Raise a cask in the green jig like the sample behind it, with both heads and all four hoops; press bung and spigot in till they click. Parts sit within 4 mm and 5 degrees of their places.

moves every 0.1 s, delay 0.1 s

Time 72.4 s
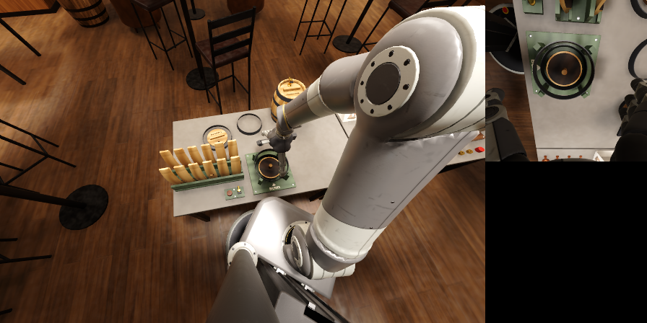C565 R540676340500600502482498598152t500382658i530616661m500616662r470615662e546526281

hold
hold
hold
hold
Rt500505504i500502499m500495504r500503499
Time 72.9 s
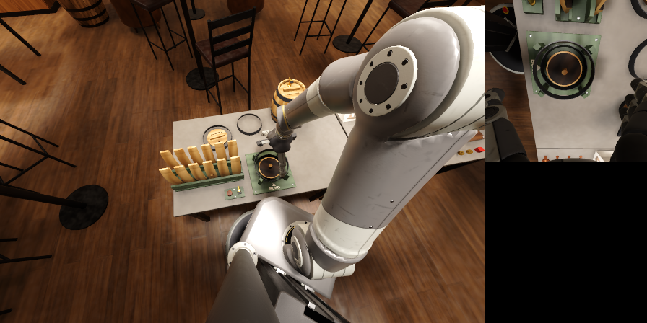C565 R540676339501600502482498598152t500383658i530616661m500616662r470615662e546526281

Rt500513511i500505498m500487510r500502500
Rt500520515i500507496m500479514r500504499
Rt500521515i500503499m500479513r500506496
Ri500501500
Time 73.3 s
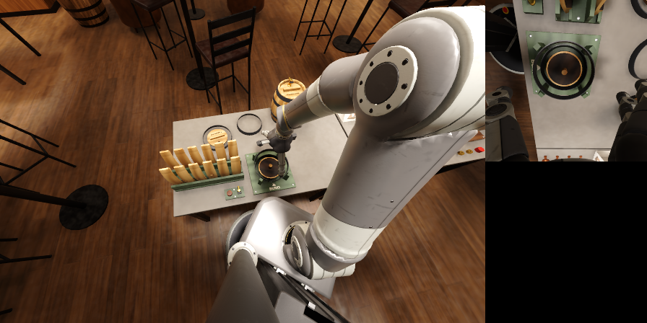C565 R540676339501600502482498598152t500395668i530622658m500601672r470620660e546526281

Ri500501500r500503498
Ri500502498
Rr500501500
Rt500507500m500494500
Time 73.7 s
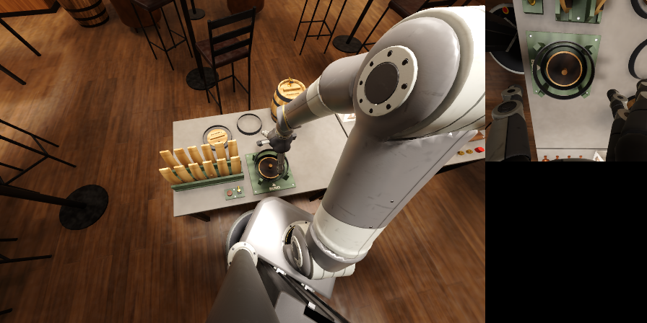C565 R540676339501600502482498598152t500406676i530623658m500591678r470624657e546526281

R499499500t500513500m500488500
R497497499i500501500m500488500
R494496499t500509499m500489500
R492495498t500508499m500489499
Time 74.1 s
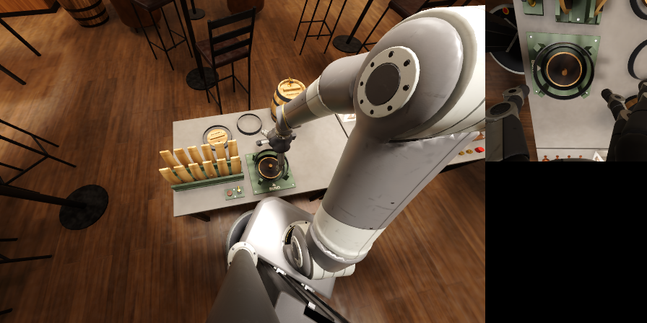C565 R539675339500600502482498598136t500419676i530626656m500578678r470625657e545526280

R490494498t500507500m500489500
R489493498t500507500m500489500
R489493497499500501500t500507500m500488500
R489493497t500507500m500488500
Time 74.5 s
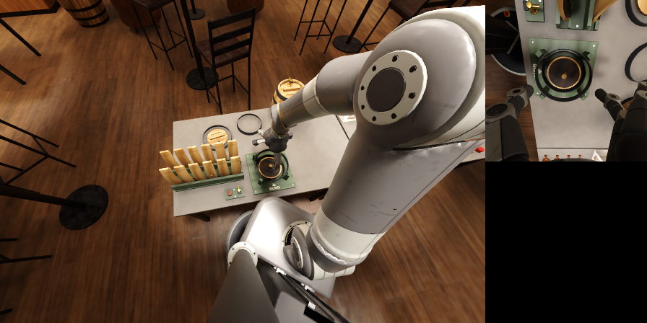C565 R535672338500600502482498598115t500427676i530625657m500565678r470625657e544525278

R489493498t500508500m500488500
R489493498t500508499m500488500
R489493498t500509499m500488500
R489493498499500500500t500509500m500488500
